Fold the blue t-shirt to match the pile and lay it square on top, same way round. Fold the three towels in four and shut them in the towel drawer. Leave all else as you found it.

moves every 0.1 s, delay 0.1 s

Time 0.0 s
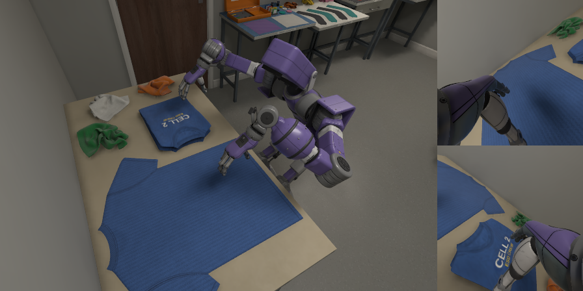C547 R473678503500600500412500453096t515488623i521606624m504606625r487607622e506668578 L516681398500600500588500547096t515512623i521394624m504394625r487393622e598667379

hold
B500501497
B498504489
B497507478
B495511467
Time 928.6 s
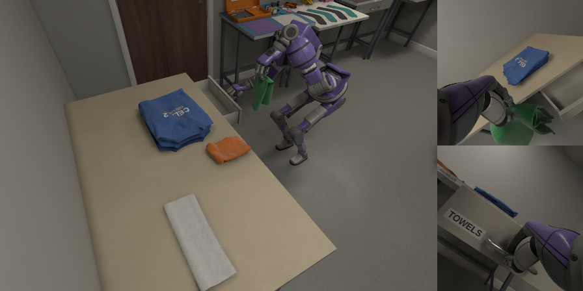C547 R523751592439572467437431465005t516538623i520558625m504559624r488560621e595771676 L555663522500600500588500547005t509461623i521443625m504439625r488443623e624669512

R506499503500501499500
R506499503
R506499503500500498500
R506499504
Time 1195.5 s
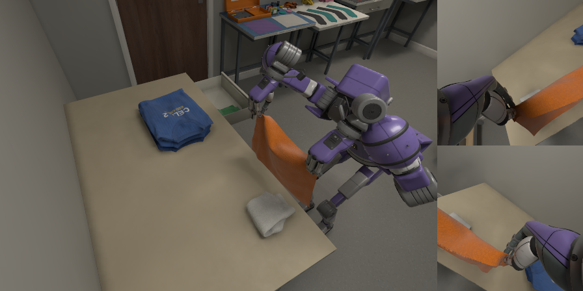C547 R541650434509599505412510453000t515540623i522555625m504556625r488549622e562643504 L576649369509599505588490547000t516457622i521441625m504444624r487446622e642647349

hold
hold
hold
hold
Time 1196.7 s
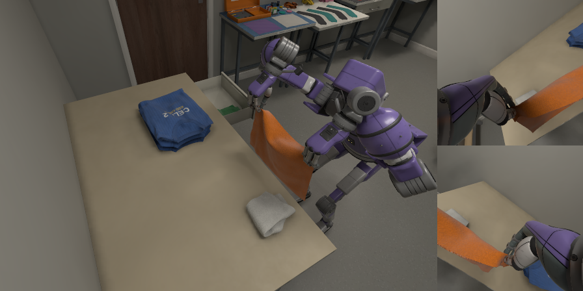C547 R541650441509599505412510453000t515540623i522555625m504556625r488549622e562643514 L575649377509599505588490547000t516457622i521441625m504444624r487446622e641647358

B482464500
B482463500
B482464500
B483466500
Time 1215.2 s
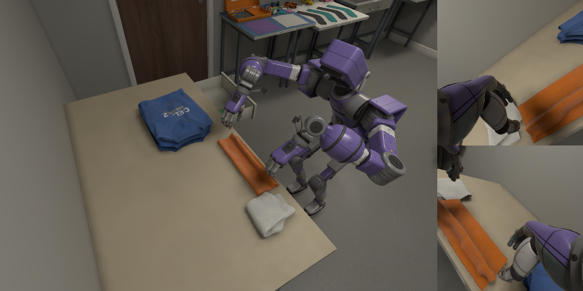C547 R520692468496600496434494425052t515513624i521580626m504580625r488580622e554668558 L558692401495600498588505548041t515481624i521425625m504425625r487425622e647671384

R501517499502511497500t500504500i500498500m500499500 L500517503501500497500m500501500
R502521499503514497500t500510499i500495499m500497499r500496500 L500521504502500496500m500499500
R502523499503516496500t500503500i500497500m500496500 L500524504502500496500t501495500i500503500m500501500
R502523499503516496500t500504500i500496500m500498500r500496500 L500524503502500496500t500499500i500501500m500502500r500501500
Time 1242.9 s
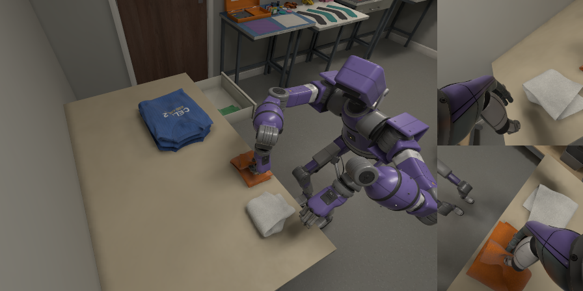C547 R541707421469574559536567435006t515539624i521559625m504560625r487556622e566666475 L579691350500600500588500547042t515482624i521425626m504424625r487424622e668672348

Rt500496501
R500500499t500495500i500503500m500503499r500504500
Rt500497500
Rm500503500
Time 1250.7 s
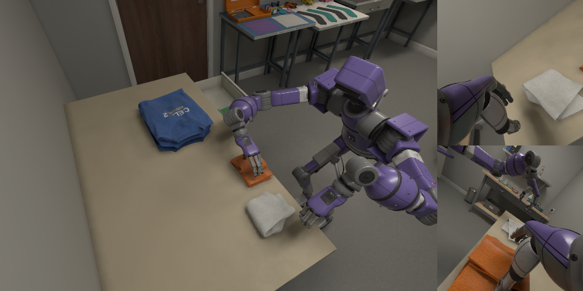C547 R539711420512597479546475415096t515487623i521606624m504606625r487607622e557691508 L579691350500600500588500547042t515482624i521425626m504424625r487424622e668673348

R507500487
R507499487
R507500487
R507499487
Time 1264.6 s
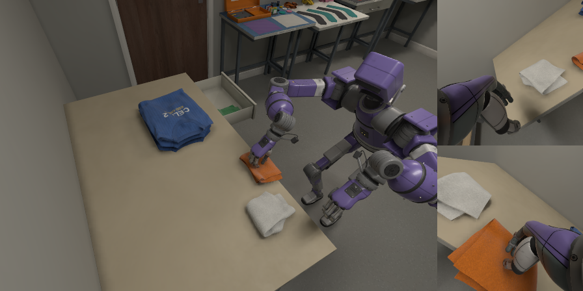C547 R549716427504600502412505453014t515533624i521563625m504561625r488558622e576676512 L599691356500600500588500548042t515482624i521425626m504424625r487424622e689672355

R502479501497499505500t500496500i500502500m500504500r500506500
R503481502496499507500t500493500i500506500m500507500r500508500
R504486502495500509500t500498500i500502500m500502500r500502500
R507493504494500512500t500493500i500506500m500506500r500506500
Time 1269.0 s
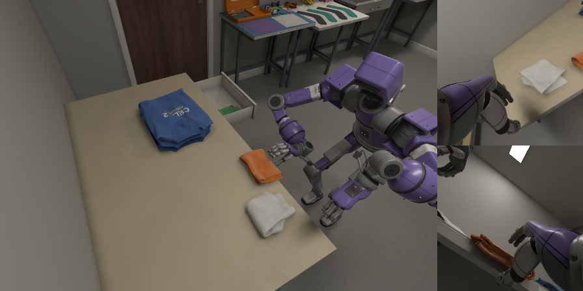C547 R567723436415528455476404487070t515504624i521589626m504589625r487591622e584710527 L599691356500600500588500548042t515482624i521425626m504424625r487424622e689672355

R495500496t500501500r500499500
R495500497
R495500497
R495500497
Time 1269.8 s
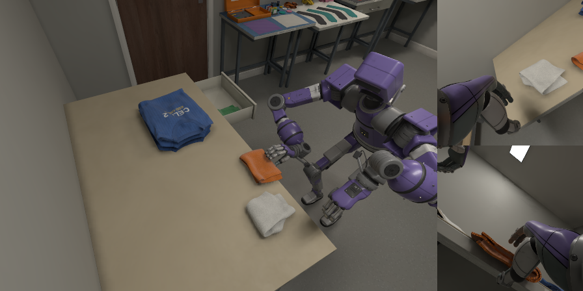C547 R563723434415528455476404487070t515505624i521590626m504589625r487590622e583710526 L599691356500600500588500548042t515482624i521425626m504424625r487424622e689672355

R494500498
R494500498
R495500497
R496500497
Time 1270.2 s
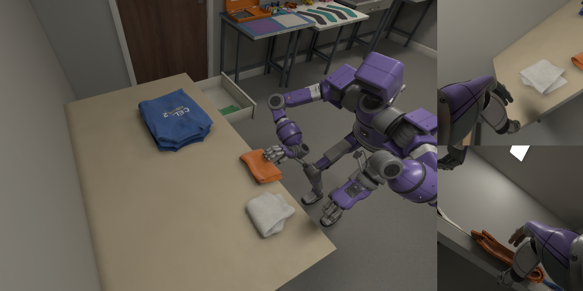C547 R561723433415528455476404487069t515505624i521589626m504589625r487590622e583709525 L599691356500600500588500548042t515482624i521425626m504424625r487424622e689672355

hold
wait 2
Rt500503500i500497500m500497500r500497500
Rt500506500m500498500
Rt500501500i500501500m500499500r500500499
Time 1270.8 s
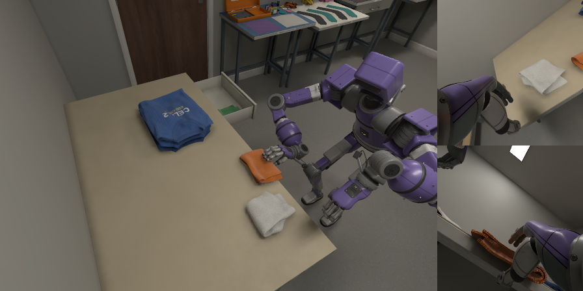C547 R560723432415528455476404487068t515505624i521588626m504589625r487589622e583709525 L599691356500600500588500548042t515482624i521425626m504424625r487424622e689672355

Rt500499500i500500499m500499500r500499500
Rt500501500i500497500m500496500r500497500
Rt500506500i500497500m500499500
Rt499500500m500499500r500499500
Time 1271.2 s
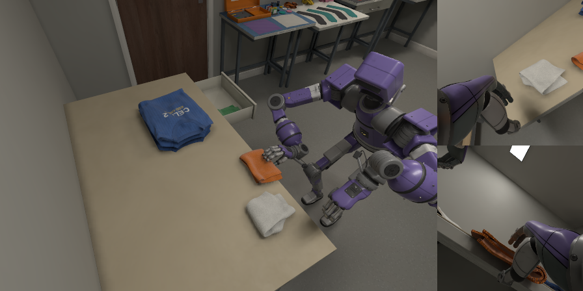C547 R560723432415528455476404487062t515508624i521585625m504585625r488586622e583709525 L599691356500600500588500548042t515482624i521425626m504424625r487424622e689672355

Rt500504500i500497500m500498500r500499500
Rt501512499i500492500m500495500r500497500
Rt500502500i500497500m500497500
Rm500498500
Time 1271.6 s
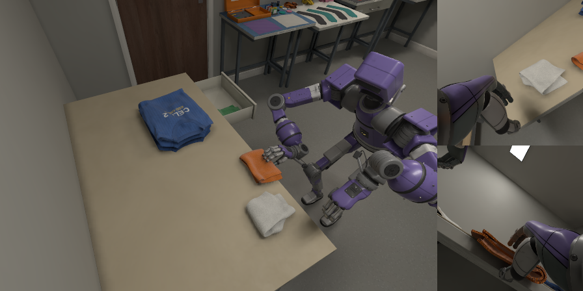C547 R560723432415528455476404487053t515514624i521581625m504583625r488584622e583709525 L599691356500600500588500548042t515482624i521425626m504424625r487424622e689672355

Ri500502500
Rt500499500i500499500r500497500
R500499500t500508500i500495500m500498500
Rt500502500i500498500
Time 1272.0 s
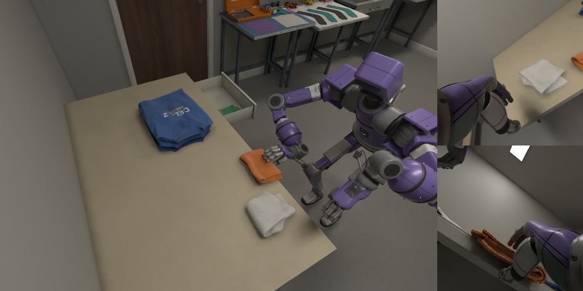C547 R560723432415528455476404487052t515513625i521580625m504581625r488581622e583709525 L599691356500600500588500548042t515482624i521425626m504424625r487424622e689672355

hold
Rt500500499i500499500m500499500r500499500
Rt500502500r500497500
Rt501510499i500494500m500497500
Rt500501500i500499500
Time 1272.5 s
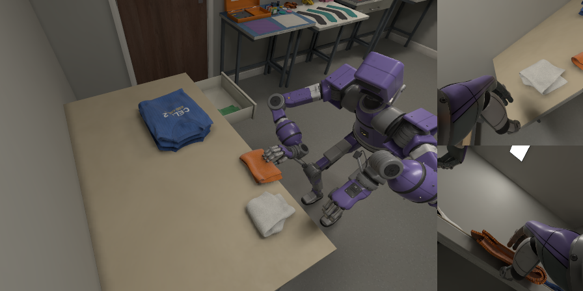C547 R560722432415528455476404487045t515517624i521576625m504579625r488578622e583709525 L599691356500600500588500548042t515482624i521425626m504424625r487424622e689672355

Rt500507499i500495499m500497499r500494500
Rt501513498i500491499m500495499r500493500
Rt501517496i499489498m500494499
Rt502521494i499487497m500492499r500496500
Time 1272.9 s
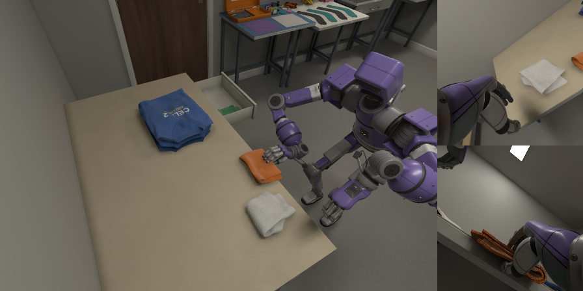C547 R560722432415528455476404487026t516529623i521568625m504574624r488571622e583709525 L599691356500600500588500548042t515482624i521425626m504424625r487424622e689672355

Rt501514496m500493499r500495500
Rt501510497i500491498m500494499r500495500
Rt500505499r500495500
Rt500507498i500489497m500496499r500496500
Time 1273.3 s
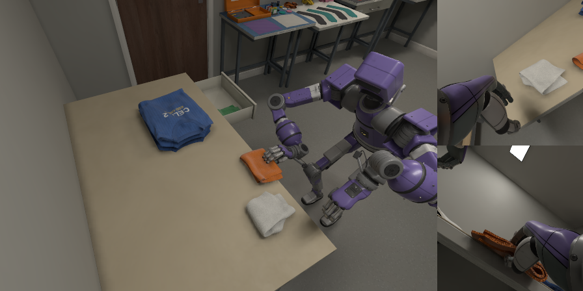C547 R560722432415528455476404487010t516541620i521565624m504567624r488566622e583708525 L599691356500600500588500548042t515482624i521425626m504424625r487424622e689672355

Rm500496500r500496500
Rt501513495i500486496m500494499
Rt501514495i500485496m500494499r500497499
Rt501515494m500494498r500497499
Rt501515494i499484495m500493498r500496499
Rt501516494i499483495m500492498
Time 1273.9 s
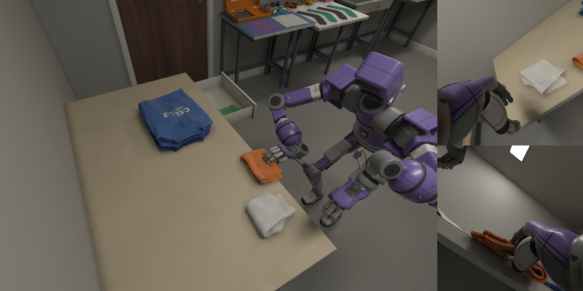C547 R560722432415527455476404487007t517541621i521563625m504564625r487561622e583708525 L599691356500600500588500548042t515482624i521425626m504424625r487424622e689672355

Rt501516493r500496500
Rt501517493i499483494
Rt501518492i499482493m501492497r500496499
Rr500496499
hold
Rm500492497
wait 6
R499497500501500499500
R499492500501500497500
R499486499502500495500
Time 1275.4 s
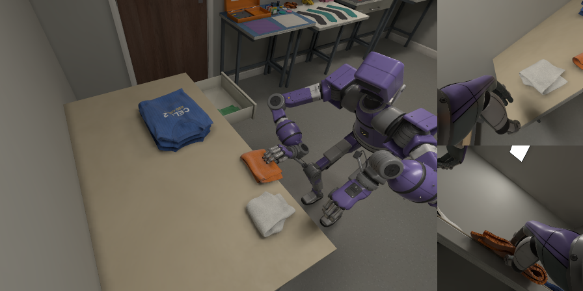C547 R560722432415528455476404486006t517541621i521563626m504563625r487559622e582708525 L599691356500600500588500548042t515482624i521425626m504424625r487424622e689672355

R499481499503500494500e494485504
R497477498505499491500
R495476498506499489500
R494476497507500487500m500492497
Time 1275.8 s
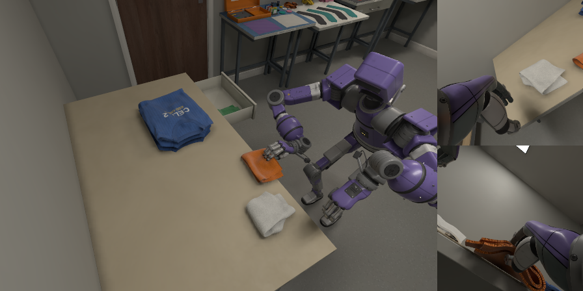C547 R559715432418537456467407482006t517541621i521562626m504562625r487558622e580703526 L599691356500600500588500548042t515482624i521425626m504424625r487424622e689672355

R494478496507500487500t501519492i499482494
R493479496507500488500r500498500e494476500
R493480497507500488500m501492497e495475499
R495479498507500487500t502520491i499482493m501492497e496476499
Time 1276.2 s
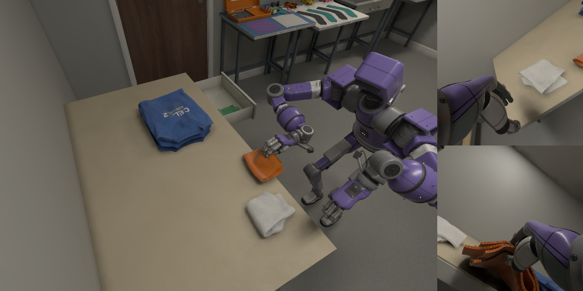C547 R557707430427556460451417473006t517540622i521562626m503562625r487557622e578694528 L599691356500600500588500548042t515482624i521425626m504424625r487424622e689672355

R497479498507500487500i499482493r501498499e496477499
R497478499507500487500
R497478499507500487500t501521491
R496477500507500487500i499482493r500499500
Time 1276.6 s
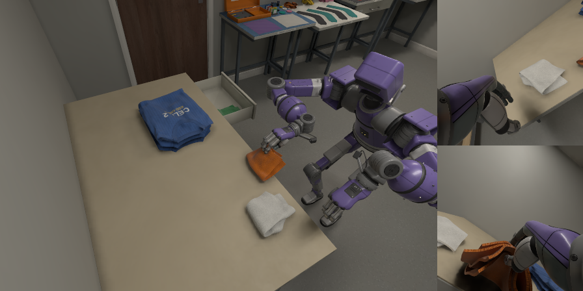C547 R555699430439572467437430466006t517540622i521561626m504561625r488556622e577684527 L599691356500600500588500548042t515482624i521425626m504424625r487424622e689672355

R496478501507500487500m500492497
R496478502507500487500t502522490i499481493
R497478502507500487500r500498500e500477497
R497481502506500489500m501492497e501478495
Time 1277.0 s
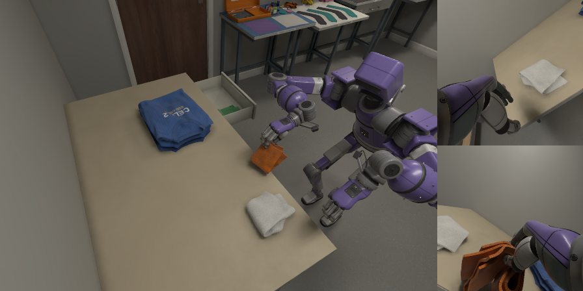C547 R554691430451583473427444460006t517539623i520561626m504560625r488556622e576676525 L599691356500600500588500548042t515482624i521425626m504424625r487424622e689672355

R497483502505500491500t502523490
R498488502503500493500
R499491502502500495500
R500495501t502524489
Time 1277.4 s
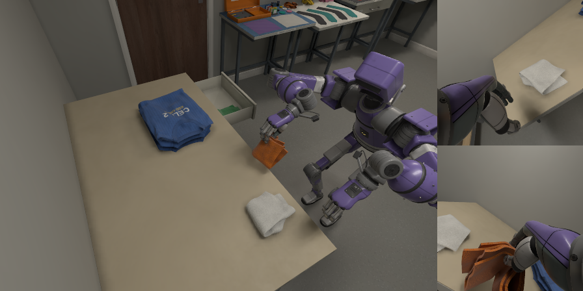C547 R554684431464591480420459456006t516539623i520560626m504560625r487555622e576669524 L599691356500600500588500548042t515482624i521425626m504424625r487424622e689672355

R500498500501500499500
hold
hold
hold
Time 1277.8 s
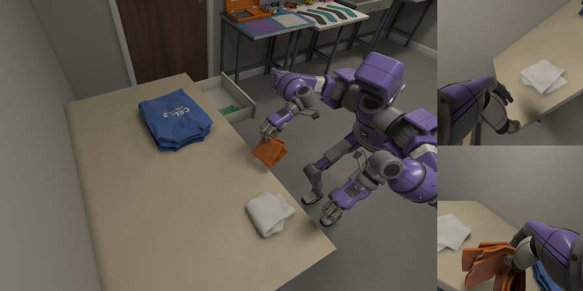C547 R554682432468593482418463456006t516539623i520560626m504559625r487555622e576668524 L599691356500600500588500548042t515482624i521425626m504424625r487424622e689672355

hold
hold
hold
hold
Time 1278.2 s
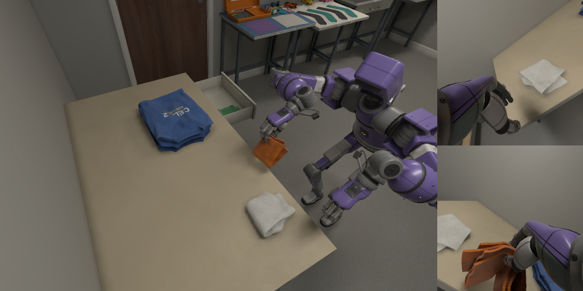C547 R554682432467593482418463456006t516539623i520560626m504559625r487555622e576668524 L599691356500600500588500548042t515482624i521425626m504424625r487424622e689672355

hold
hold
hold
hold
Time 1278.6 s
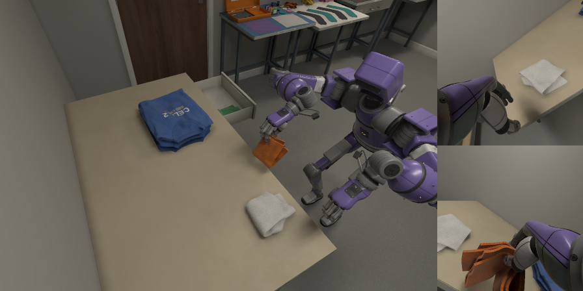C547 R554682432467593482418463456006t516539623i520560626m504559625r487555622e576668524 L599691356500600500588500548042t515482624i521425626m504424625r487424622e689672355

hold
hold
hold
hold
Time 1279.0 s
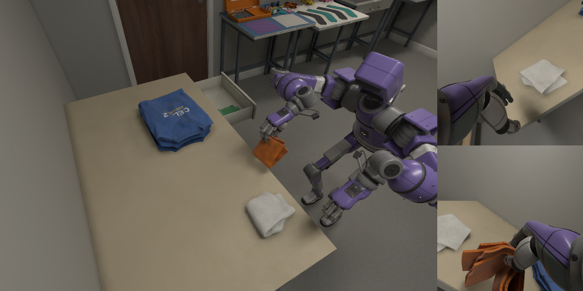C547 R554682432467593482418463456006t516539623i520560626m504559625r487555622e576668524 L599691356500600500588500548042t515482624i521425626m504424625r487424622e689672355

hold
hold
hold
B500499500
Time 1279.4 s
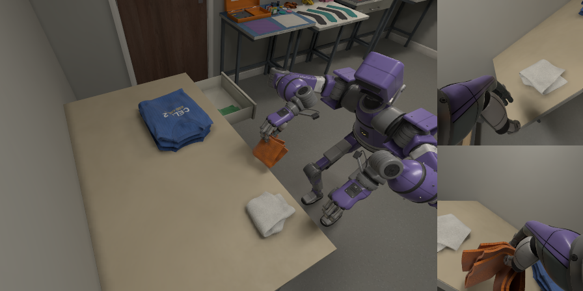C547 R554682432467593482418463456006t516539623i520560626m504559625r487555622e576668524 L599691356500600500588500548042t515482624i521425626m504424625r487424622e689672355

B499497500
B499494500
B498491500
B498489500
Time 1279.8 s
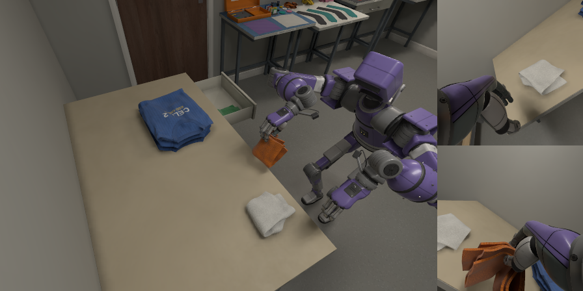C547 R553682433467593482418463456006t516539623i520560626m504559625r487555622e576668525 L599691357500600500588500548042t515482624i521425626m504424625r487424622e689672356

B498487500
B498485500
B497482500
B496480500
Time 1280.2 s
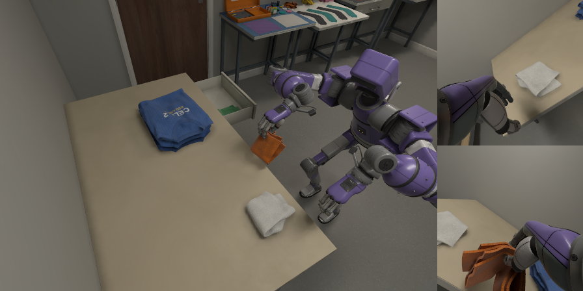C547 R552682438467593482418463456006t516539623i520560626m504559625r487555622e574668530 L597691362500600500588500548042t515482624i521425626m504424625r487424622e687672361

B496478500
B496476500
B496475500
B495472500
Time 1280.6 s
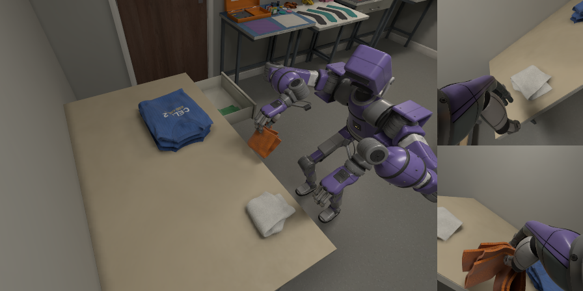C547 R549682445467593482418463456006t516539623i520560626m504559625r487555622e571668538 L595691370500600500588500548042t515482624i521425626m504424625r487424622e684672369

B495470500
B494468500
B494467500
B494466500
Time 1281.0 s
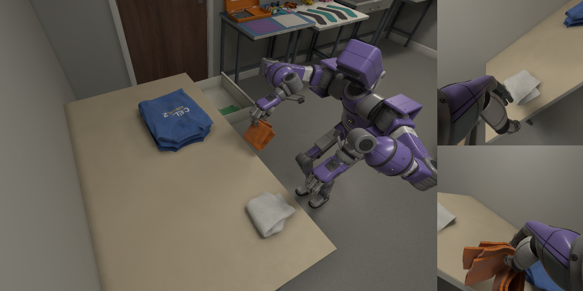C547 R545682458467593482418463456006t516539623i520560626m504559625r487555622e568668550 L590691383500600500588500548042t515482624i521425626m504424625r487424622e680672381

B494464500
B493463500
B493461500
B493461500
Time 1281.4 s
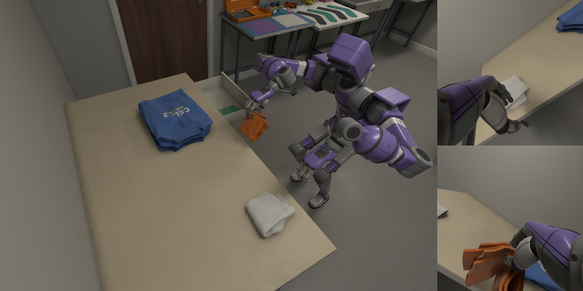C547 R540682472467593482418463456006t516539623i520560626m504559625r487555622e563668564 L586691396500600500588500548042t515482624i521425626m504424625r487424622e676672395

B493460500
B493459500
B493458500
B493458500
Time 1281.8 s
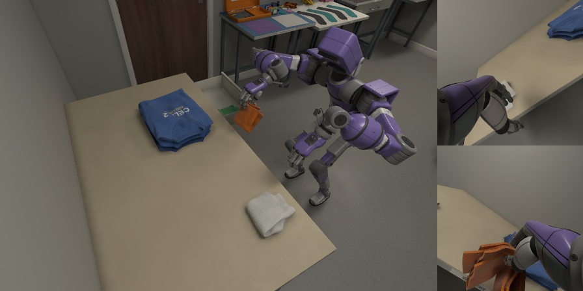C547 R535682486467593482418463456006t516539623i520560626m504559625r487555622e557668580 L581691410500600500588500548042t515482624i521425626m504424625r487424622e670672411

B492458500
B492457500
B492457500
B493457500
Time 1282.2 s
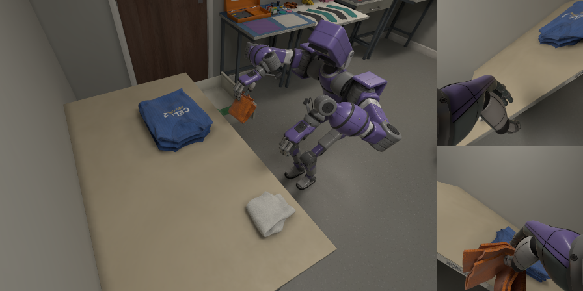C547 R529682505467593482418463456006t516539623i520560626m504559625r487555622e552668597 L575691429500600500588500548042t515482624i521425626m504424625r487424622e665672428

B493457500
B493458500
B492459500
B492459500
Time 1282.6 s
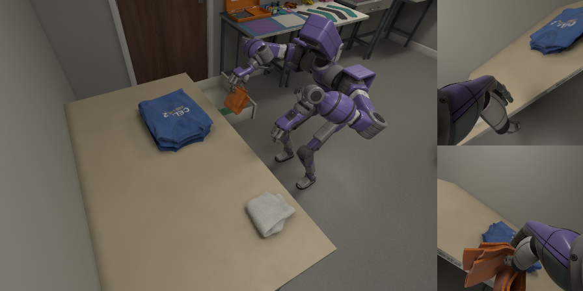C547 R523682522467593482418463456006t516539623i520560626m504559625r487555622e546668613 L569691446500600500588500548042t515482624i521425626m504424625r487424622e659672445

B493460500
B494461500
B493461500
B493461500
